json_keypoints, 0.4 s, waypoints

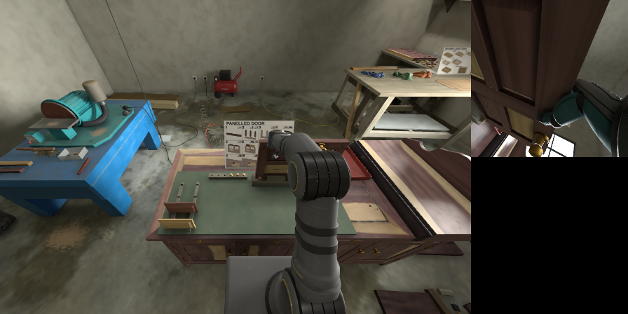R 597 -139 307, 0 -82 -57, 100 0 0, 19, tips 14 24 105, 20 55 104, 4 55 102. Base. Head 0 45. Camera 21 159 806, 71 0 -71, 0 -100 0
{"arm": {"points": [596.9, -40.7, 376.3, 577.6, -138.9, 307.4, 616.1, -138.9, 307.4], "thumb": [13.8, 24.3, 104.9], "index": [19.9, 55.3, 103.9], "middle": [3.7, 55.5, 102.4]}, "base": [0.0, 0.0, 0.000], "head": [0.001, 0.786]}

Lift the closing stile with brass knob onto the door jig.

{"arm": {"points": [601.8, -40.1, 377.3, 585.5, -139.7, 311.3, 609.0, -139.2, 309.0], "thumb": [14.1, 45.2, 97.8], "index": [18.7, 44.3, 100.1], "middle": [4.2, 45.9, 98.1]}, "base": [0.1, 0.0, 0.000]}
